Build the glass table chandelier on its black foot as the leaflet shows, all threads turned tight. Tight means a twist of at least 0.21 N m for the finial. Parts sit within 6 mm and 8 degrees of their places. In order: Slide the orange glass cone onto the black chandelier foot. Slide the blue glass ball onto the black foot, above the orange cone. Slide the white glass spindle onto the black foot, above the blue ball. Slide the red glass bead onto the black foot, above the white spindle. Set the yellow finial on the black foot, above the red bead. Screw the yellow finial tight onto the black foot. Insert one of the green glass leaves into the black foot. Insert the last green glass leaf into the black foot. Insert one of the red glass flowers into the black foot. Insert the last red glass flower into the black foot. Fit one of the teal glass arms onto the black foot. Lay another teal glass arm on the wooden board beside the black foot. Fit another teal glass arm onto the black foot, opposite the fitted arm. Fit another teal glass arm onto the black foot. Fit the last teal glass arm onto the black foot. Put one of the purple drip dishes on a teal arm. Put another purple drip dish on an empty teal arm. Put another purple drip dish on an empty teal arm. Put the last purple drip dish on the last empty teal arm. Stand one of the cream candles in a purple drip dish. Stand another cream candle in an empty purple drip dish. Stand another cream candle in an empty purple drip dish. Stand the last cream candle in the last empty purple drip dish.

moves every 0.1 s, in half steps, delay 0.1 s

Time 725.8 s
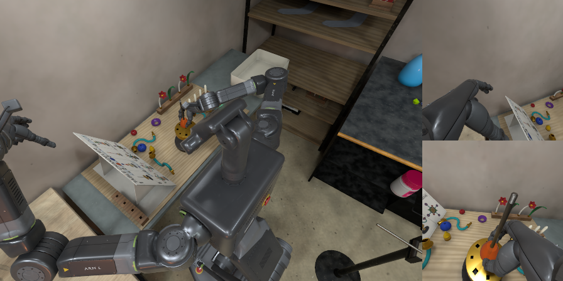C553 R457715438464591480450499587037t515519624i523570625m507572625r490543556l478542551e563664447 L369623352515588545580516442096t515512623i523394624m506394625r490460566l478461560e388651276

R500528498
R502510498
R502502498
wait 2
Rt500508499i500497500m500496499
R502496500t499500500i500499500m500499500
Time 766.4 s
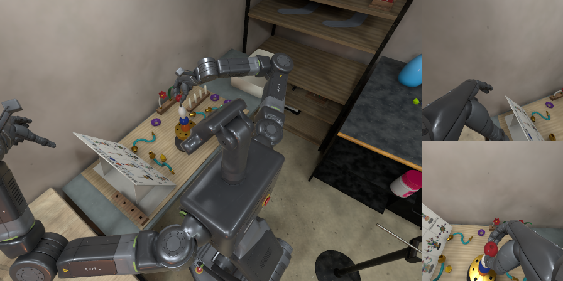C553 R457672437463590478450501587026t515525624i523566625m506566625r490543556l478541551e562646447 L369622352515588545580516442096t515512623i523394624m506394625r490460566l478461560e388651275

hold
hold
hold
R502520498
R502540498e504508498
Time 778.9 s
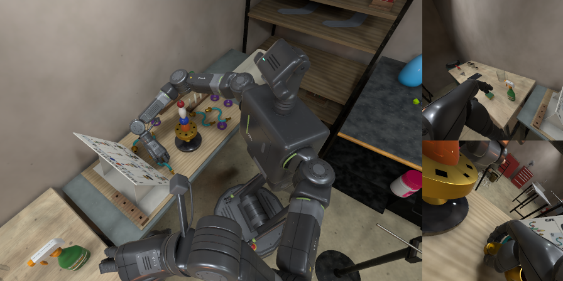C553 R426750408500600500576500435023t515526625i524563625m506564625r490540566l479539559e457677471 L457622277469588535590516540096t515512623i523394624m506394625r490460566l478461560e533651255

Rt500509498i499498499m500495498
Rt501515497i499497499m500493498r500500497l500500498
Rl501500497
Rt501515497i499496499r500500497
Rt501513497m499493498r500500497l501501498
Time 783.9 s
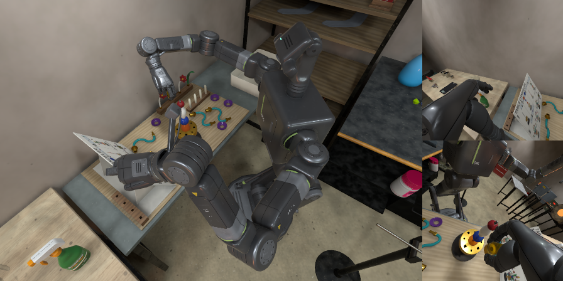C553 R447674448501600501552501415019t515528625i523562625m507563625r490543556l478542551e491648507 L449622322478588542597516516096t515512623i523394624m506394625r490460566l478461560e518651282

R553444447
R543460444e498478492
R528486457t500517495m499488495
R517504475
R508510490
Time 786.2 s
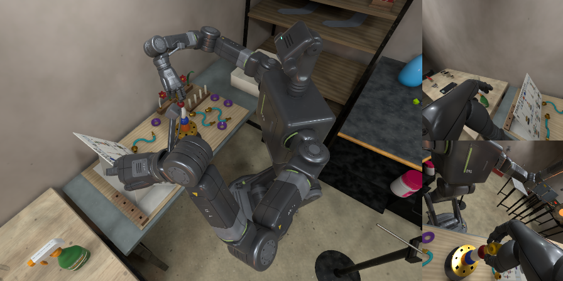C553 R457671438502600504551502414019t515528625i524562625m506562625r490543556l478542551e491645507 L449622322478588542597516517096t515512623i523394624m506394625r490460566l478461560e518650282

R504506500
R502506500
R502506502
R502504502
hold
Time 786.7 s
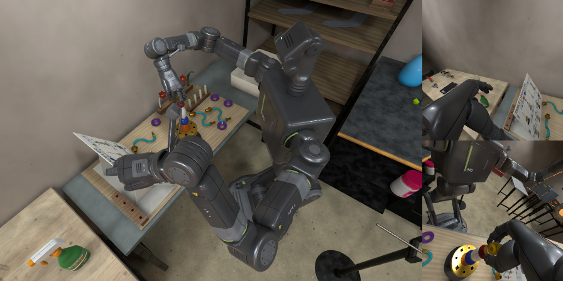C553 R457673437502600503551502414019t515528625i524562625m506562624r490543556l478542551e492646507 L449623322478588542597516517096t515512623i523394624m506394625r490460566l478461560e518650282

hold
hold
R502498502500516500500t501516495i499496499m500489495
R502498502502536500500t501514496i499497499m500490496
R502498504502566502500t501513497
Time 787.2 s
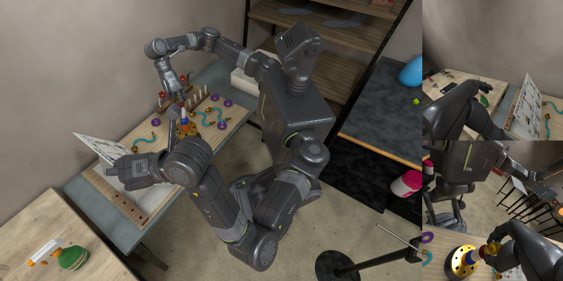C553 R457673437502600504545502411019t515528625i524562625m506563625r490543556l478542551e493646509 L449623322478588542597516517096t515512623i523394624m506394625r490460566l478461560e518650282

R504498504502590504500t500512497m499491496
R504498504502604506500t500511497e561488555
R504498504502608504500
R502498504502606504500t501511497
R502498504502606504500t501513497i499495499m500489496
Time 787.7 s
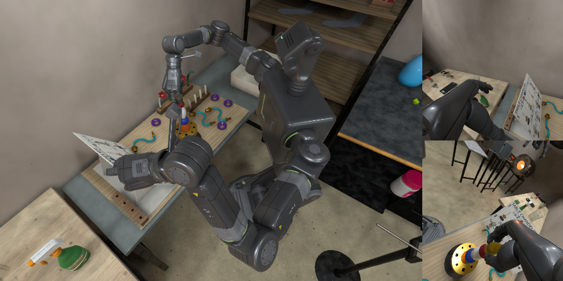C553 R457673437502600504465505406020t515529624i524563625m506564625r490543556l478542551e506644520 L449622322478588542597516517096t515512623i523394624m506394625r490460566l478461560e518650282

R502498504502608506500t501514496i499494499m500488495
R504498504502608506500t501515496e495464488
R504498504504606504500t501513496
R502498502504608504500t500512497i499495498m500489496
R504498502504608504500t499510497m500490496
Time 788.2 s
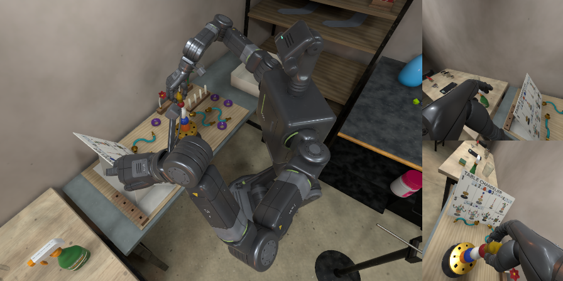C553 R457673437502600503402503482019t516529624i524563625m506564625r490543556l478542551e502635516 L449623322478588542597516517096t515512623i523394624m506394625r490460566l478461560e518650282

R504498504504608504500t499509498i499496499e444452425
R504498502504606504500m499491497e456430416
R504498502504606504500t499510497m499490496e475404407
R506498502504606504500e493388398
R506498504504606504500t500509498m500491497e508390392
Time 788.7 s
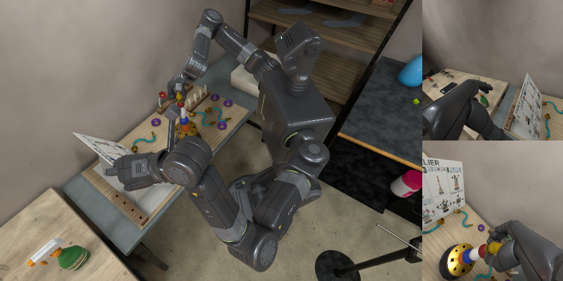C553 R457673437502600503422499563020t516529625i524563625m506563625r490543556l478542551e494616494 L449623322478588542597516517096t515512623i523394624m506394625r490460566l478461560e518650282

R504498504504606504500e507416394
R504496504502608504500t499510498m499490496e503446404
R504498504502606502500e494472420
R504498504502600502500t499509498i499497500m499492497e493482432
R504498502502564502500t499509498i500499500m500494498
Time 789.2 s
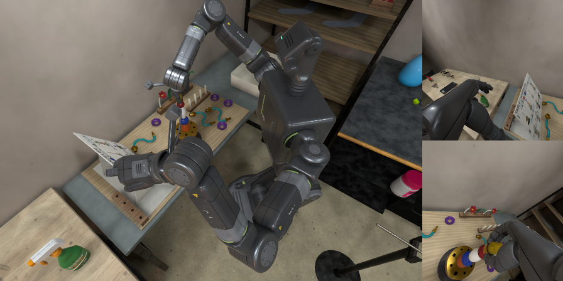C553 R457673437502600504506496600020t516527625i524562625m506562625r490543556l478542551e494602471 L449623322478588542597516517096t515512623i523394624m506394625r490460566l478461560e518650282

Rt499508498m500495498r500499500
Rt500506498i500500499m500496498r500499502l500500501
Rt500505499m500497499r500499503l501499502
Rt500505499r500499503l501499503
Rt500503499m500499499r500500501l500500501
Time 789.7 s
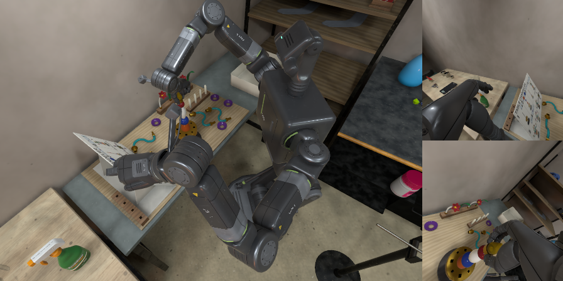C553 R457673437502600504525495597022t516526625i524563625m506563625r490542559l479541553e494602469 L449622322478588542597516517096t515512623i523394624m506394625r490460566l478461560e518650282

R504500502498494500500t499500500m500499500r500500498l500500499
R504500502498476500500t500499500i500501500m500501500
R502500502496450500500t499498500i500502500m500502500l500501499e515490523
R502500502494424500500t499498500i500503501m500503500l500501499
R502498502494404502500t500497500i500503500m500503500
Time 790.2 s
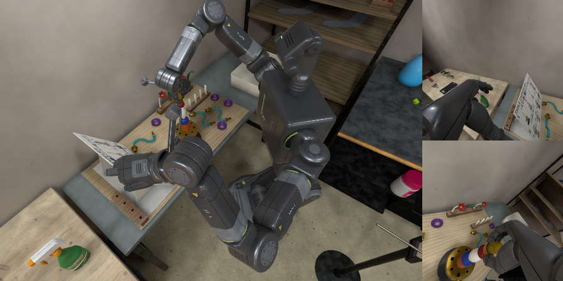C553 R457673437501600502492498600026t515524625i524565625m506565625r490542557l478542552e497600474 L449623322478588542597516517096t515512623i523394624m506394625r490460566l478461560e518650282

R502498502494394502500t500498500i500504500m500505500r500500502l500500501
R502498502496392500500t500499500r500497503l501497503e534510586
R502500502498392500500t500501500r500499506l500499503
R502498502500392500500r500499504l501499505e539534600
R502498502500392500500r500499503l501499504
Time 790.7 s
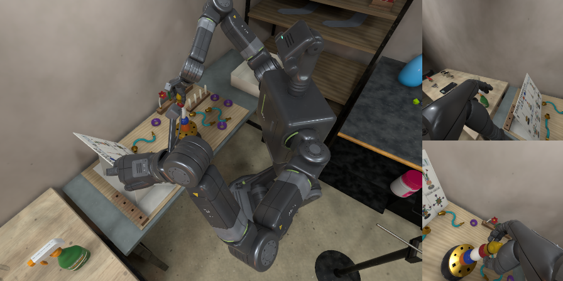C553 R457673437500600500414500551031t515523625i524569625m506570625r490540562l478540555e505605497 L449623322478588542597516517096t515512623i523394624m506394625r490460566l478461560e518650282

R502498502500390500500r500500502l501499504e541564604
R504500504500394500500r500500502l500500502
R504498504500398502500r500500502
R502498502498402500500r500500502l500500501e529566560
R500498500498406500500e516564543
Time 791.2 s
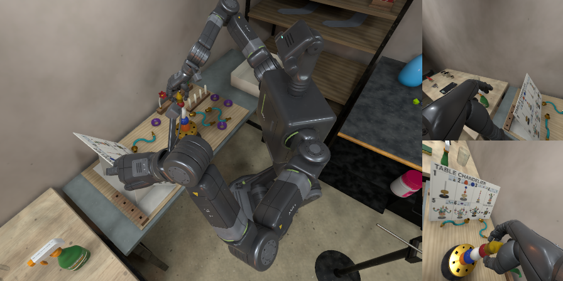C553 R457673437500600501405500469031t515524625i524569625m506570625r490540565l479539559e514622519 L449622322478588542597516517096t515512623i523394624m506394625r490460566l478461560e518650282

R500498500500408500500e498568530
R502500500500406500500e481574517
R502500500500402500500e468568502
R502500502500398500500
R502498502500396500500
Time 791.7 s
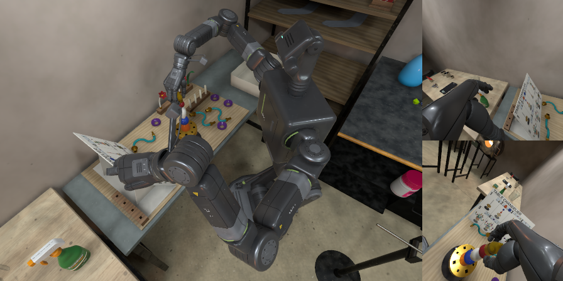C553 R457673438501600501469501405031t515524625i524569625m506570625r490540566l479539560e509638521 L449622322478588542597516517096t515512623i523394624m506394625r490460566l478461560e518650282

R502496498498422502500
R502498496498462502500
hold
hold
hold
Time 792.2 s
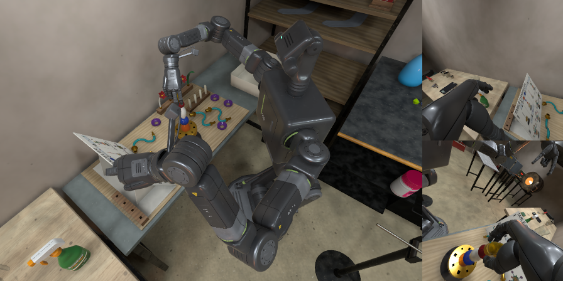C553 R457673437500600499504500400031t515524625i524569625m506570625r490540566l479539560e504639518 L449622322478588542597516516096t515512623i523394624m506394625r490460566l478461560e518650282

Rt500505500i500497500m500496500
Rt500507500i500495500m500495500
Rm500495500
Rt500503499i499500500m500499500
Rt500510497i499498499m500497498r500500499l500500499
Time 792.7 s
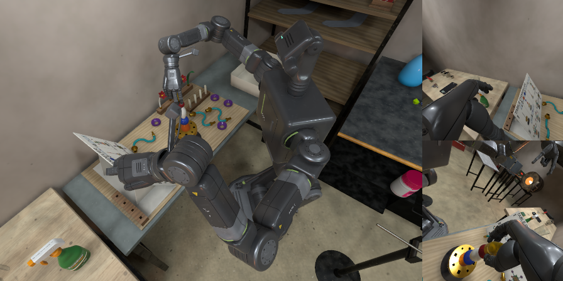C553 R457673437500600500503500400022t515528625i523566625m506565625r490540566l479539559e504639518 L449622322478588542597516516096t515512623i523394624m506394625r490460566l478461560e518650282

Rt501517495i499494498m500494497r500500497l501500497
Rt502523492i499491497m499490496
Rt503528489i498488496m499488495r500500497
R504496498500504500500i498488496m499488495r500500497l501500497
R504496498500516500500t503528489i498487496m500487495
R502496498500536500500t503527490r500500497
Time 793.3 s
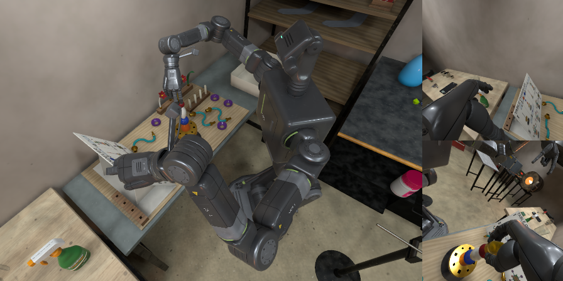C553 R457673438500600500501500400019t515531624i523565625m506564625r490540561l479539555e504639519 L449622323478588542597516516096t515512623i523394624m506394625r490460566l478461560e518650282

R502496498502566500500t503526490i499488496m500488495r500500497l500500498e533486522
R504496498502588500500t503524491i499489497m499490496l500500498
R504496498500596502500t503521492i499490497m499491496r500501498l500501498e533478516
R502498500498598500500t503520494i499491498m500491497
R502496500500596500500t503518494i499492498m500492497l500501499e506464492
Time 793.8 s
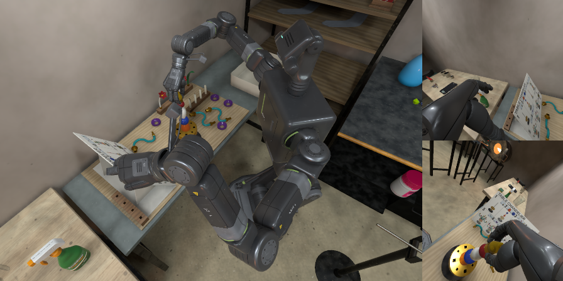C553 R457673437500600500439500421019t515530624i524565625m506564625r491540558l479540552e512635523 L449622322478588542597516517096t515512623i523394624m506394625r490460566l478461560e518650282

R502496498500596500500t503517495r499501499
R502498498500598500500t502516495m500492497l500501499
R502498500500606500500t502515496i498493498m500493498r499501499
R502498500500612500500r500502499l500501499e452430423
R500498500500616500500
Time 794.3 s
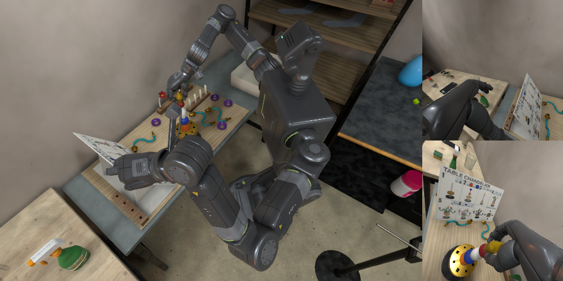C553 R457673437500600500400500498020t516530624i524565625m507564625r490541557l479541551e505622512 L449622322478588542597516517096t515512623i523394624m506394625r490460566l478461560e518650282

R500498500500616500500e453426395
R502498502500616500500t501515495m500495497
R502498502502618500500t501514496i499494499m500495498e465448394
R502498502500618498500t501513496e475456399
R502496502500616500500t502516495i499493498m499494498e489456403
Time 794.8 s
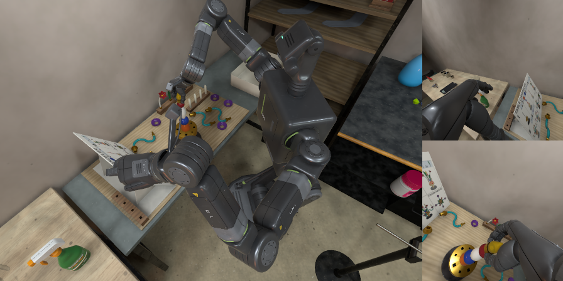C553 R457673437500600500456500590020t515529624i523565625m507564625r490543556l478542551e495607486 L449623322478588542597516517096t515512623i523394624m506394625r490460566l478461560e518650282

R502498504500616500500e490470417
R504498504500604500500e496476430
R504496504500564500500t502515496
hold
hold
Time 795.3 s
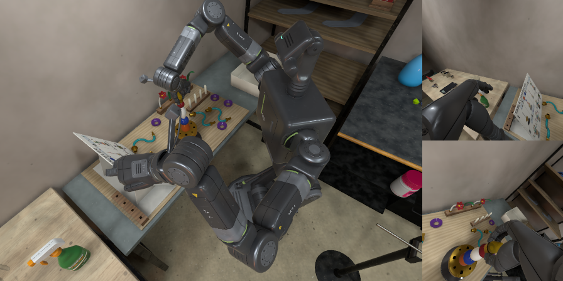C553 R457673437500600501525499597020t516529624i523565625m506564625r490543556l478542551e494602472 L449623322478588542597516517096t515512623i523394624m506394625r490460566l478461560e518650282

R504496504498500500500
hold
Rt501515495i499494498m500496498
R504498502500496500500t500507498i500497499m500498499
R504498502500492500500t500499500i500501500m500500501
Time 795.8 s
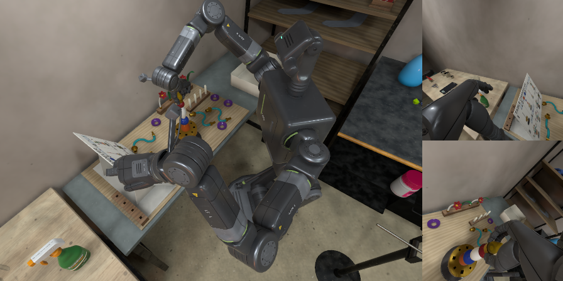C553 R457673437500600500524500597021t516529624i524565625m506564625r490543556l478542551e494602472 L449623322478588542597516517096t515512623i523394624m506394625r490460566l478461560e518650282

R504496504500472500500m500501500e508492504
R502498504500446500500t500498500i500502500m500502500
R502498504500420500500t500498500i500502500m500503500
R502500502498404500500t500497500i500503500m500504500
R502500502498394500500e530502570
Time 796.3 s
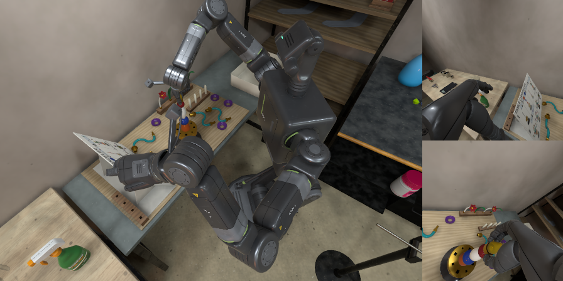C553 R457673437500600500463500593028t516525625i524568625m506567625r490543556l478542551e498601479 L449623322478588542597516517096t515512623i523394624m506394625r490460566l478461560e518650282

R502498504500392502500i500501500m500502500r500498503l500499501
R502498502500392502500t499499500r500498506l500498505
R502498502500392500500m501501500r500498506l500499504e537538600
R502498502500394500500r500500503l500500504
R502498502500392500500i500501500r500500502l501499504e541564602
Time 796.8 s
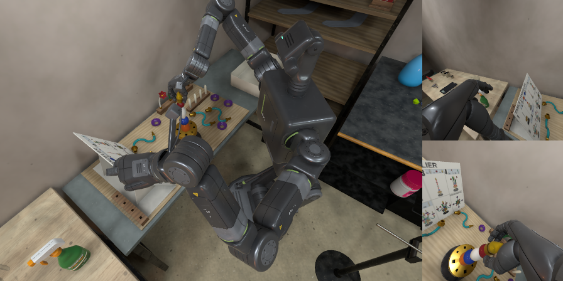C553 R457673437500600500405500531030t515524625i524569625m506569625r490540562l478540555e507608503 L449623322478588542597516517096t515512623i523394624m506394625r490460566l478461560e518650282

R502500502500394500500r500500502l501499504
R502498502500396500500
R502498502500402500500r500500502e529566560
R502498502498406500500r500500502l500500501
R502498500498408500500e501564528
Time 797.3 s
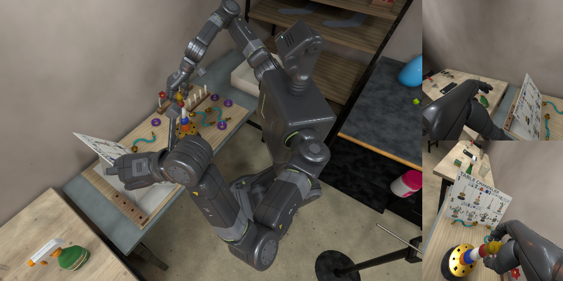C553 R457673437500600500421500439031t515524625i524570625m507569625r490540565l479539559e514625521 L449622322478588542597516517096t515512623i523394624m506394625r490460566l478461560e518650282

R502500500500406500500e481570515
R500500500500406500500e464570500
R500500502500402500500
R502498502500396500500
R502496498500420502500
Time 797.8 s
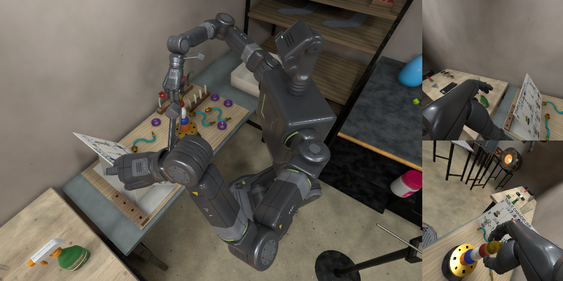C553 R457673438500600500495500400031t515524625i524570625m507569625r490540566l479539560e506639520 L449622322478588542597516517096t515512623i523394624m506394625r490460566l478461560e518650282

R504498496498462502500
hold
R504498502500500500500
hold
hold
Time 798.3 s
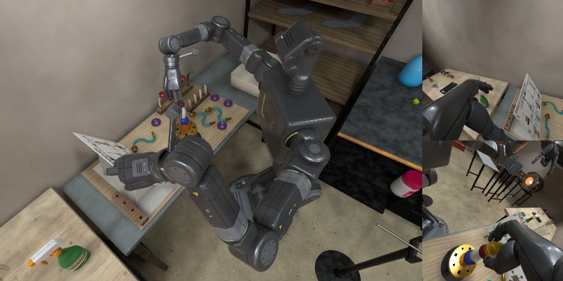C553 R457673438500600500504500400031t515524625i524570625m507569625r490540566l479539560e504640518 L449622322478588542597516517096t515512623i523394624m506394625r490460566l478461560e518650282

Rt500505499i500497500m500496500
Rt500506499i500496500m500495500
Rt500505500i500496500m500495500
Rt500503500i500496500m499500500
Rt500506498m499496498
Rt502519494i499492498m499490496r500500498l500500498
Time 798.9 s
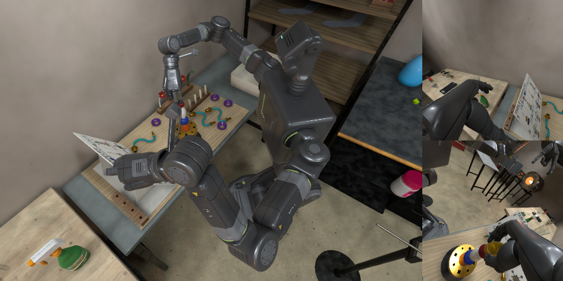C553 R457673437500600500504500400021t515529624i524565625m506566625r490540566l479539560e503640518 L449622322478588542597516517096t515512623i523394624m506394625r490460566l478461560e518650282

Rt503526490i498489496m500486494r500500497l501500497
Rt502520493i498491497m500489496
Rt502521493i499490497m500488496r500500497l501501497
Rt502520493r500500497
R502498500500504500500t502519494i499491497m500489496l500500498
R504498500500516500500t501518494i498492497m500490496r500500497l500500498
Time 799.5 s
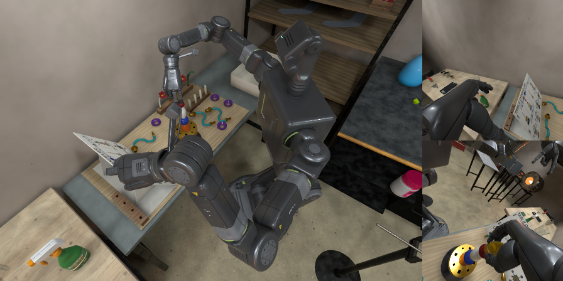C553 R457673437500600500503500400019t515530624i524564625m506564625r490540561l479540555e504640518 L449622322478588542597516517096t515512623i523394624m506394625r490460566l478461560e518650282

R504498500500536500500t501516495i498493498m500491497l500500498
R504498500502566500500t501515496i498494499r500501497l500501498
R502498500502588500500t502514496l500501498e539484524
R502498500500596500500t502515496i499493498
R502498500500598500500t502516495r499501499l500501499
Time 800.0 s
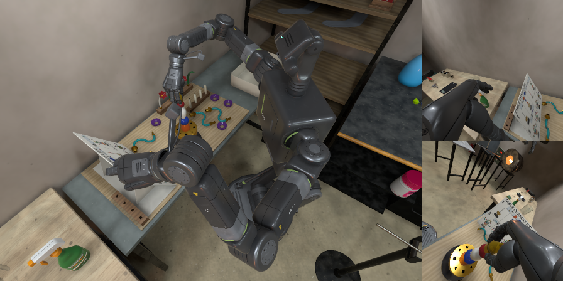C553 R457673437500600501454501411020t515530624i524564625m506565625r491541557l479541552e511637523 L449622322478588542597516517096t515512623i523394624m506394625r490460566l478461560e518650282

R502498500500598500500t501512496i499494498m500492497l500501499
R502498500500598500500t501514496r499501499
R502498500500602500500t501515496i498493498m500491497r500501499e474450465
R502498500500608500500t502518494i498492497m499490496
R502498500500614500500t502517494
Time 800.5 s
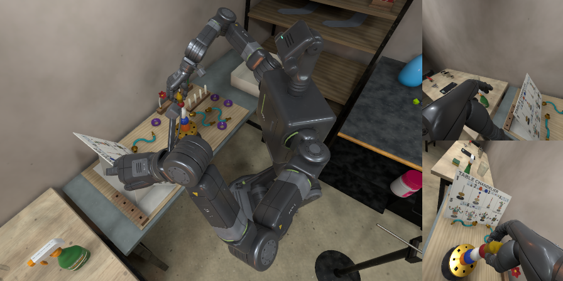C553 R457673437500600500402500479020t515530624i524564625m507565625r490542556l478542551e507627516 L449622322478588542597516517096t515512623i523394624m506394625r490460566l478461560e518650282

R502498502500618500500t501512496i499494498m500492497r500501500e445434409
R502498502500616500500t501515496i499493498m500491497
R502498502502616500500e461436396
R502498502502616500500t501516495e478426391
R504498502502616502500t501518494i499493498e491430393
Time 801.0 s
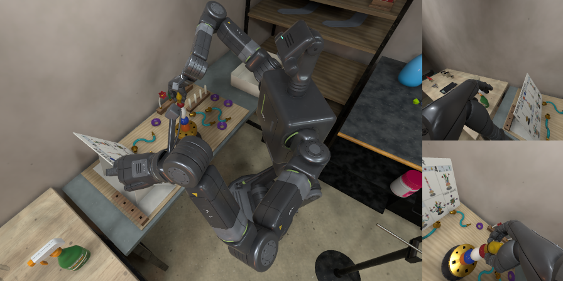C553 R457674437501600500432500574019t515530624i524564625m506564625r490543556l478542551e496610490 L449623322478588542597516517096t515512623i523394624m506394625r490460566l478461560e518650282

R504498504500616502500t501520493i498492498m500490496e493454408 L504496502
R502498504500616500500t501521493i498491498m500489496e490472419
R502496504500602500500t501520493i498491497e493482438
R504496504500560500500t501519494m500490496
Rt502517494i499492497
